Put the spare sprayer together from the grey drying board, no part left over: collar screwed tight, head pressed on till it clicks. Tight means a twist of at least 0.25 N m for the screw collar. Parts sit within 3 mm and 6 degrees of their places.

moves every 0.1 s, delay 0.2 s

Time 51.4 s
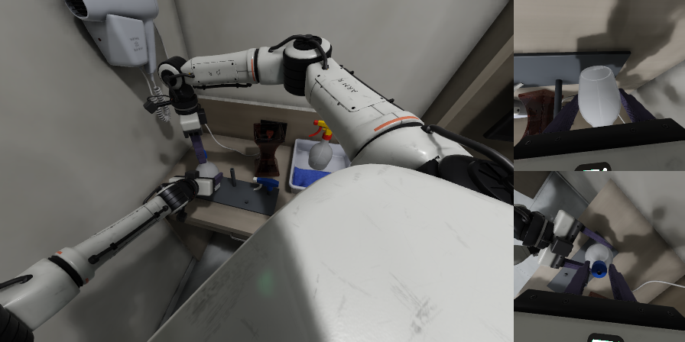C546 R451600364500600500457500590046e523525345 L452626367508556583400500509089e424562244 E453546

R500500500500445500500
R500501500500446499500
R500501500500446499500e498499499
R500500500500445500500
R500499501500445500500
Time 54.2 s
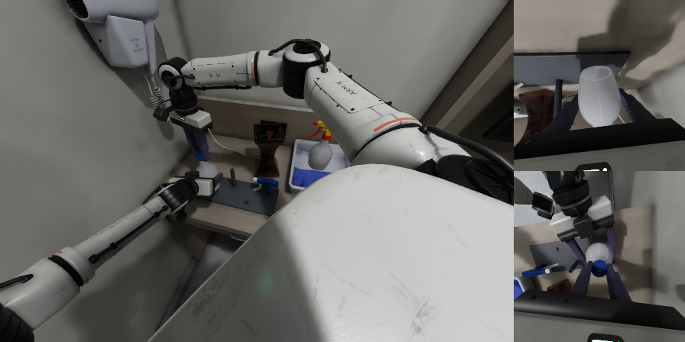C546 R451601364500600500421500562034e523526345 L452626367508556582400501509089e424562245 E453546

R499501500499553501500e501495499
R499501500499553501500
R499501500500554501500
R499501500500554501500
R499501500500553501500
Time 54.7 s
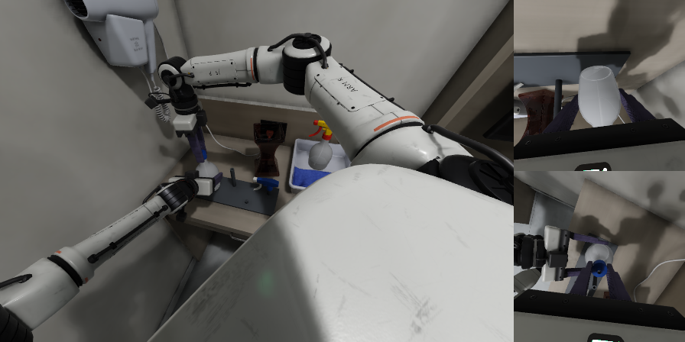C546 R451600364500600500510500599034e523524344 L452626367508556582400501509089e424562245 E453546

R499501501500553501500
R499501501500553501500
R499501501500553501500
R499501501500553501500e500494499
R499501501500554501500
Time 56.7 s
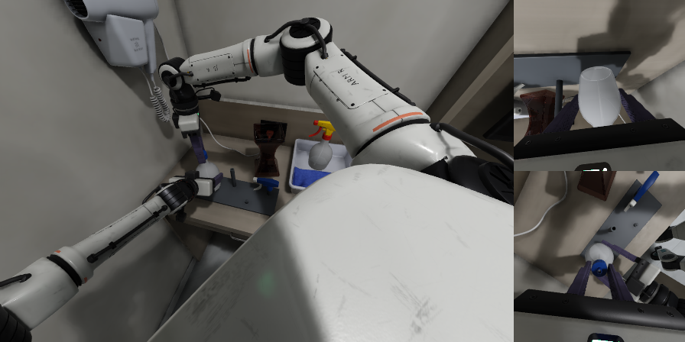C546 R451601364500600500524500403050e522519343 L452626367508556582400500509089e424562244 E453546

hold
hold
hold
hold
R504485499500495500492
R509471498500488500500
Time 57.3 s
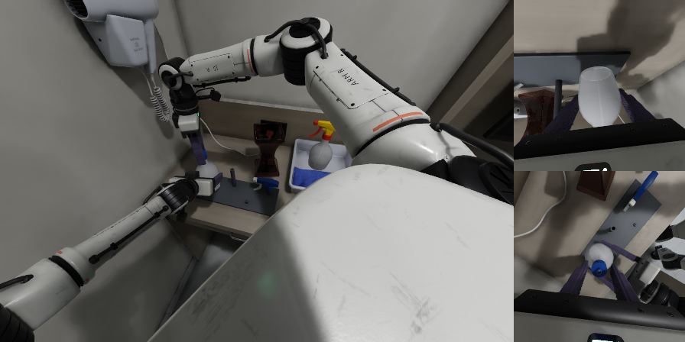C546 R451601364500600500523500403054e522518343 L452626367508556582400500509089e424562244 E453546

R517473498500477500500
R524483496500467500500
R529490496499463500500
R530494495499463500500
R530497495500463500500e531500502
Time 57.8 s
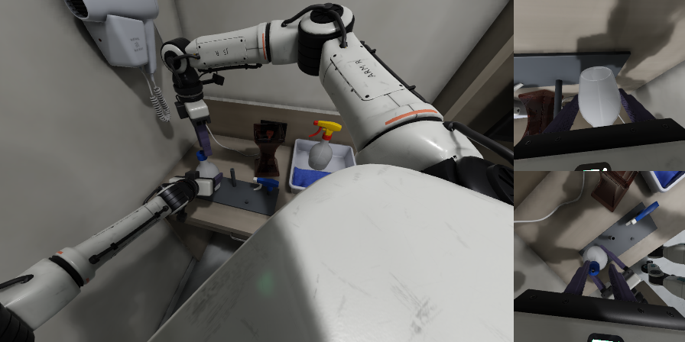C546 R458590363500600501553501415046e531514344 L452626367508556583400500509089e424563244 E453546

R530499495500462499500e530501501
R531501496500462499500e529505501
R531502496500463500500e531507500
R531502495500463500500e531507498
R530502495499462499500
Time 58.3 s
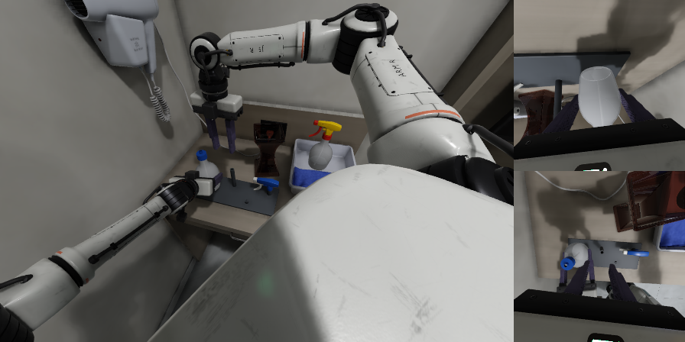C546 R475589360500600500596500472046e549515345 L452626367508556582400500509089e424562244 E453546

R530505495499462499500
R530506495500463500500
R529507495500463500500
R528509496500462499500
R528513496500462499500
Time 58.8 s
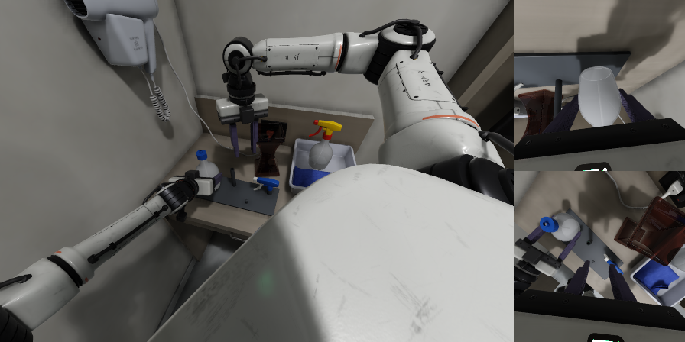C546 R492590357499600500591500542046e566521343 L452626367508556582400500509089e424562244 E453546

R527516496500463500500
R525520496500465500500
R522525496500470499500
R517532497499482499500
R511535498e507505496
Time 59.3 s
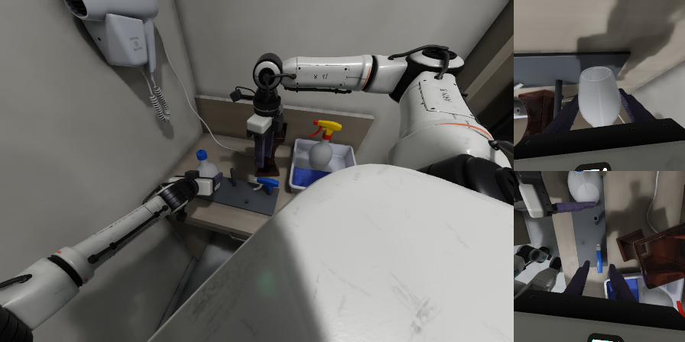C546 R507598355499600501542500591046e581529338 L452626367508556583400500509089e424562244 E453546

R506524499500499500500
R501510500
R500503500
hold
hold
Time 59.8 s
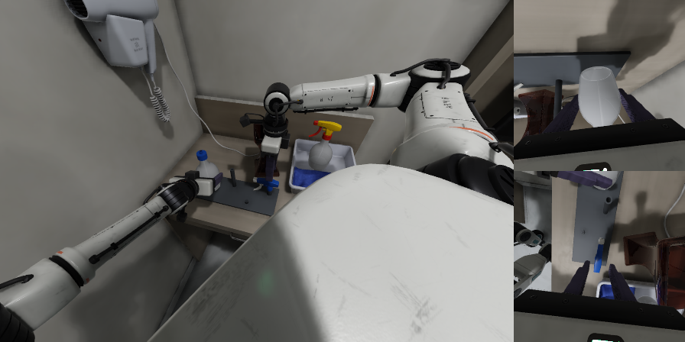C546 R512612354500600500527500596046e584532336 L452626367508556583400500509089e424563244 E453546

hold
hold
hold
hold
hold
R499510499502500508500
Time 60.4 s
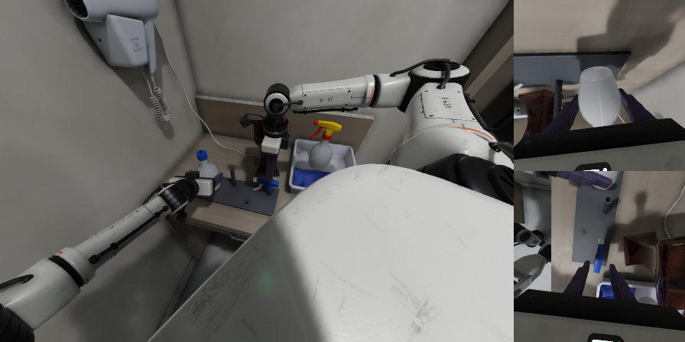C546 R512612354500600500527500596046e584532336 L452626367508556583400500509089e424562244 E453546

R497521498504501515500
R498529498504501514500
R498530499503500510500
R498522500502500506500
R499511500
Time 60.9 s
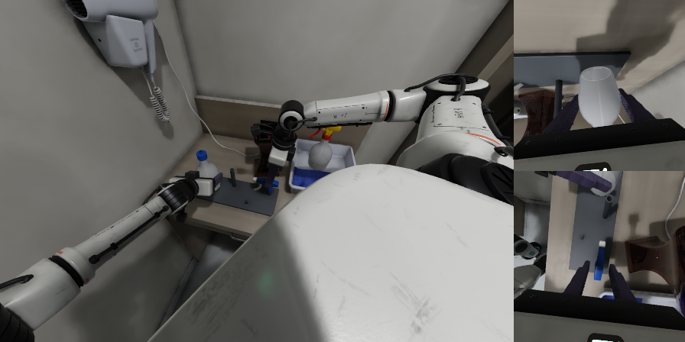C546 R511622353483598505528500596046e592537331 L452626367508556582400500509089e424562244 E453546

hold
hold
R501500500500500500460
R501500500500500500460
R500500500500500500460
hold
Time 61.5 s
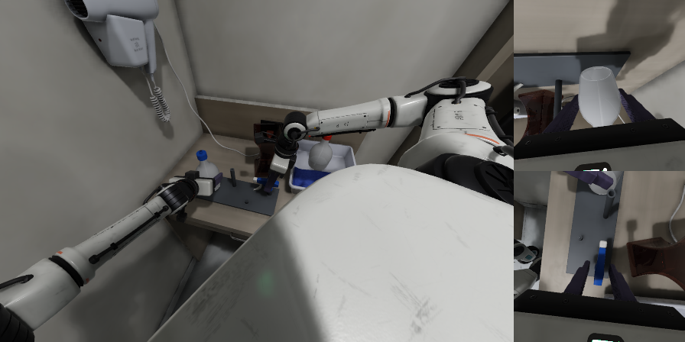C546 R511626353479598506528500596046e594538329 L452626367508556583400500509089e424562244 E453546

hold
R500501500500500500475
hold
hold
R500492500
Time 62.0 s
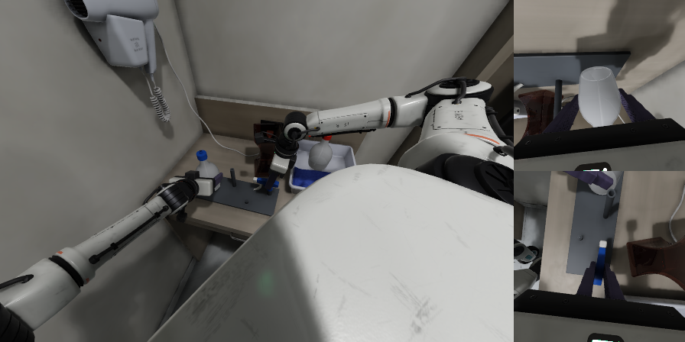C546 R511626353479598506528500596019e594538329 L452626367508556583400500509089e424562244 E453546

R500480500
R499465500
R498453500
R495448501
R491447502499500500500
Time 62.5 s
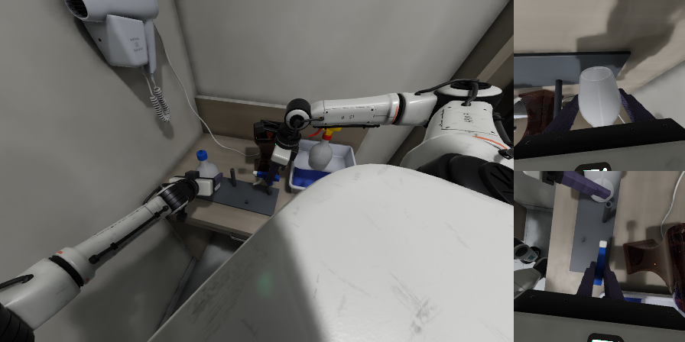C546 R511615353479598507528500596019e596538328 L452626367508556583400500509089e424562244 E453546

R485448503
R479451504500500501500
R470457505
R462463506500500501500
R454473508501500502500e461475520
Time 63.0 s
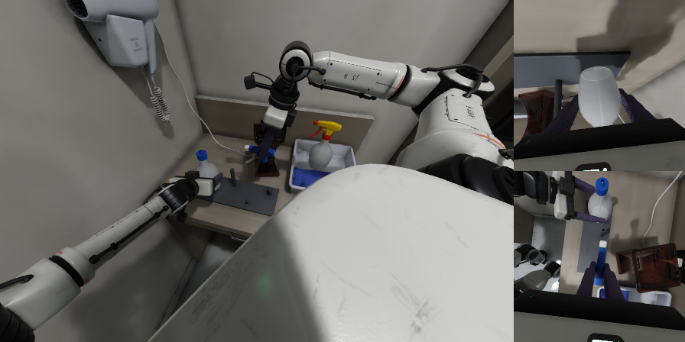C546 R503587355478597506528500596019e591534332 L452626367508556583400500509089e424563244 E453546

R450484509e459475517
R448492510501500502500
R446498510
R446502510501500502500
R447505510501500503500
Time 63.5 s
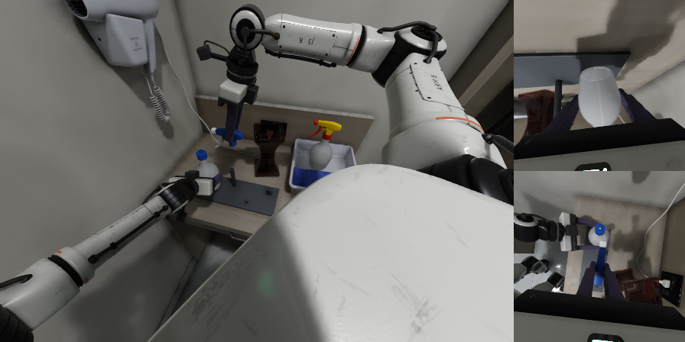C546 R477576359476597507528500596019e569521342 L452626367507556583400500509089e424562244 E453546

R451511509
R457515508
R474512506
R492507503
R500503501
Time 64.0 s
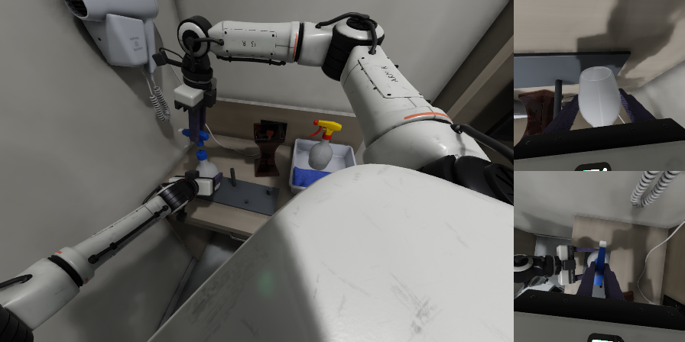C546 R451580364475596507528501596019e544518346 L452626367508556583400500509089e424562244 E453546

hold
hold
hold
hold
hold
R500505501
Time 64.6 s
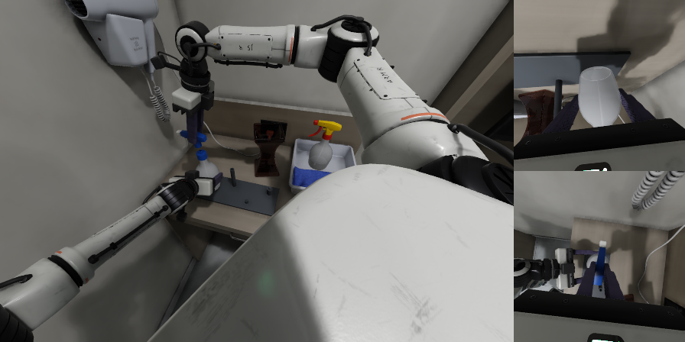C546 R450582364474596507528500596019e542519346 L452626367508556582400500509089e424562244 E453546

R501509501
R501510500e502500500
R500509500
R499509500
R500509500
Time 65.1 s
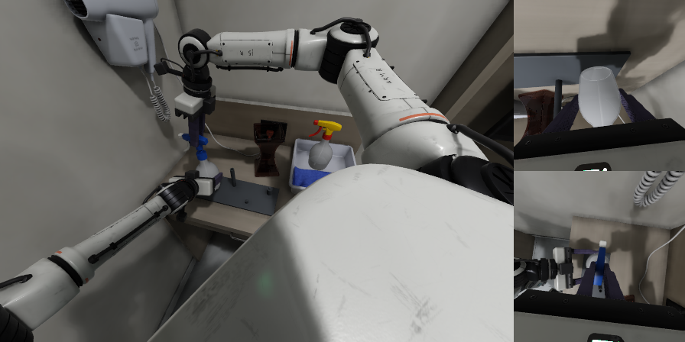C546 R450585364474596507528500596019e542520346 L452626367508556582400500509089e424562244 E453546

R500506500
R501504500500500500500
R501504500
hold
hold
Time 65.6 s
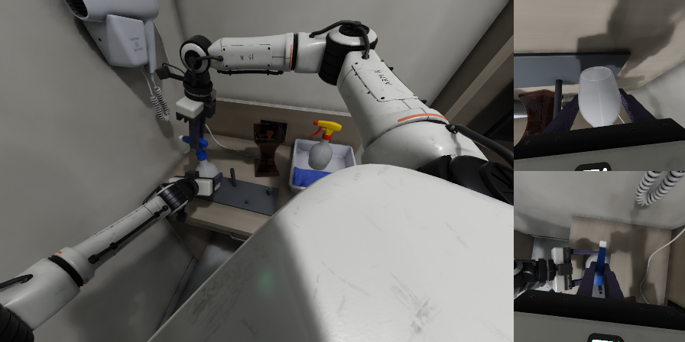C546 R450587365473596508528500596019e542520347 L452626367508556583400501509089e424562245 E453546

R501501500
R501499500
R501499499
R501499498
R501501499
R501504500
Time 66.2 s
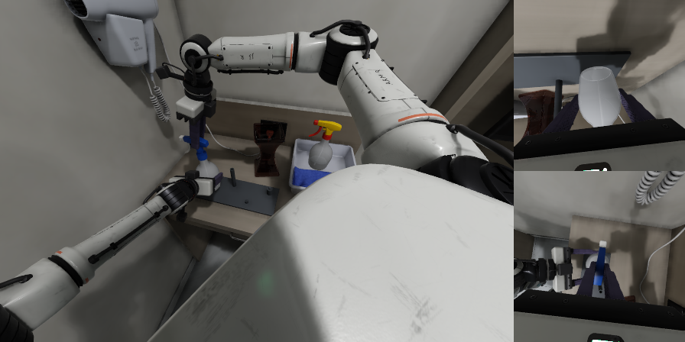C546 R450587364474596508528500596019e542520346 L452626367508556583400500509089e424562244 E453546

R500504500
hold
hold
R501505500
R500508500
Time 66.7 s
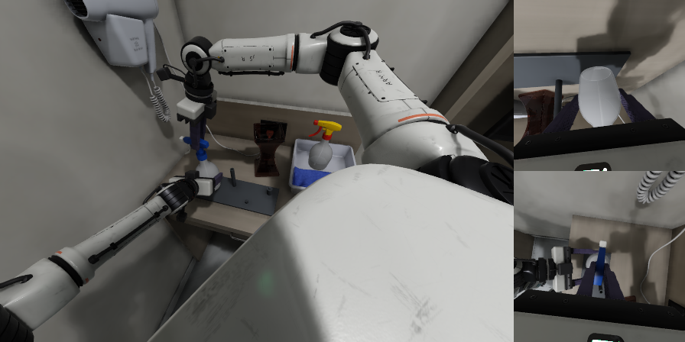C546 R451588364473596508528500596019e543521347 L452626367508556583400500509089e424562244 E453546

R500510500
R500511500
R501512500
R501512500
hold
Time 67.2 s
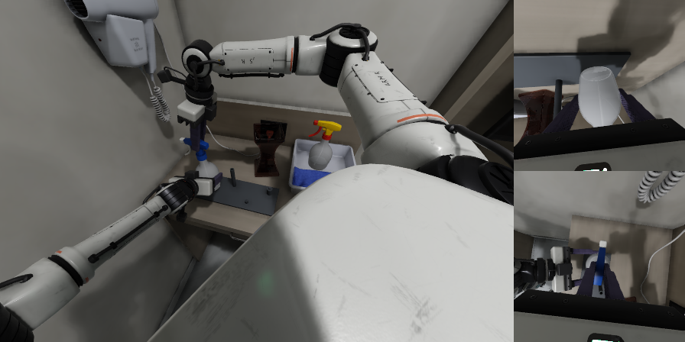C546 R450589364473596508528500596019e543521347 L452626367508556582400501509089e424562245 E453546

hold
R501505500
R501500500
R501497500
R500496500
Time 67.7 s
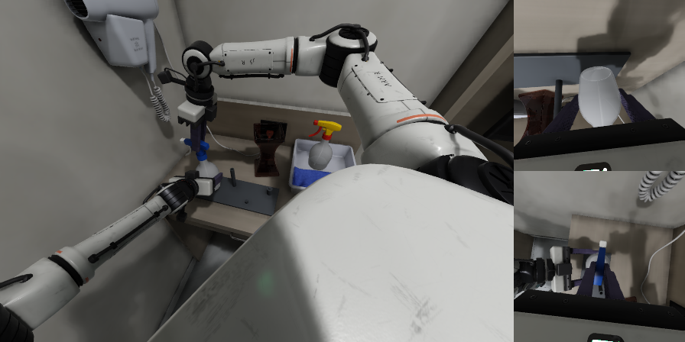C546 R450589364473596508528500596019e543521347 L452626367508556582400501509089e424562245 E453546

R500495499
hold
hold
hold
R500500500
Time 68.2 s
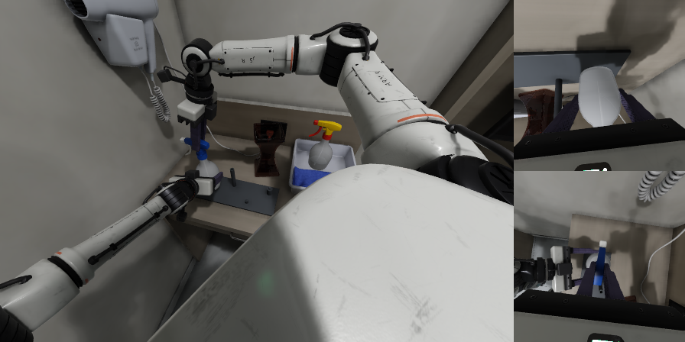C546 R451589364474596508528500596019e543521347 L452625367508555583400500509089e424563244 E453546

R500502500500500500531 L499503499499500500527
R500502500
hold
hold
hold
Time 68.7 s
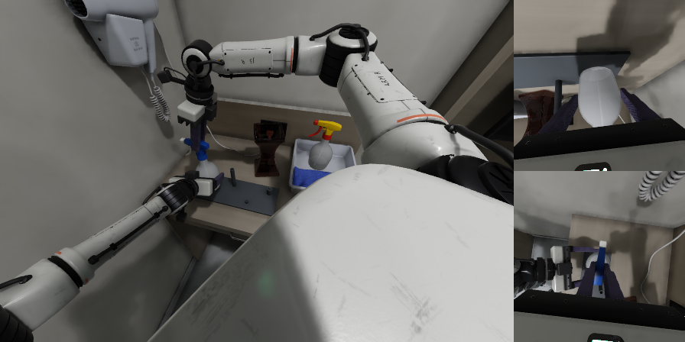C546 R451589364474596508528500596028e543521347 L452626367508556583400500509110e424562244 E453546

hold
R500498500 L500499498
R500485500 L499492487
R500470500 L498483474
R500460500 L497476467
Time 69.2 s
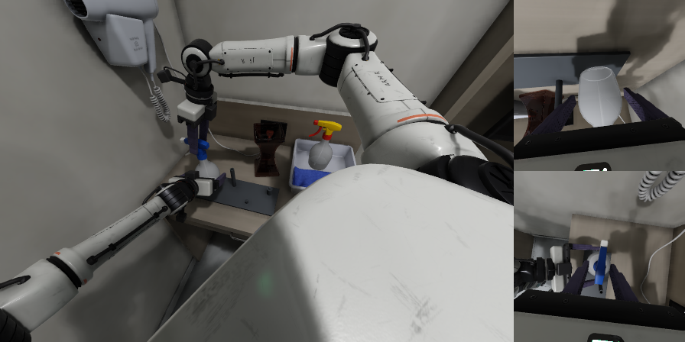C546 R451588364474596508528500596050e543521346 L452625366508556582400500509116e424562244 E453546

R500459499 L497475465
R500462500e497483495 L497477466e472490476
R500467500 L497479470500500500500e477489480
R500476500 L498486479
R500486500 L500492488
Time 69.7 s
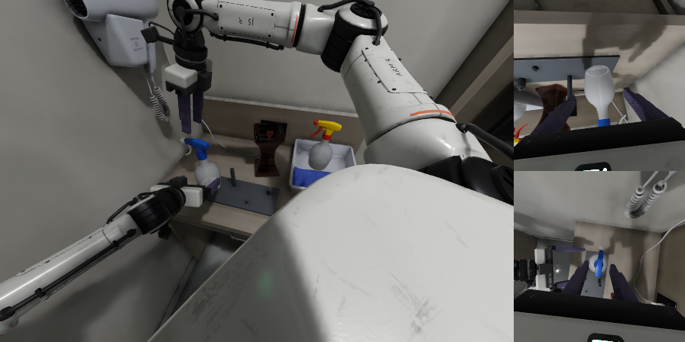C546 R451567364473596508528500596050e542514345 L450613348507556583400500509116e407560231 E453546

R500494501 L500496495
hold
hold
hold
hold
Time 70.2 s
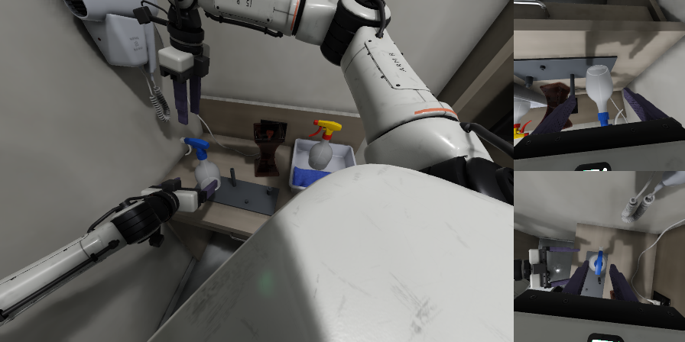C546 R451562364474596508528500596050e541511344 L450610343507556583400500509116e402558227 E453546

hold
hold
hold
hold
hold
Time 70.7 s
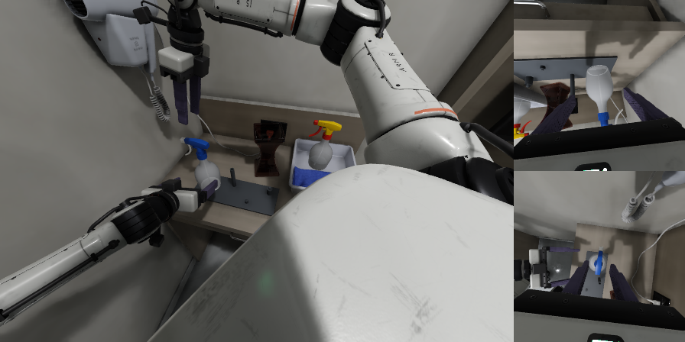C546 R451562364474596508528500596050e541511344 L450610343507556583400500509116e402558227 E453546

hold
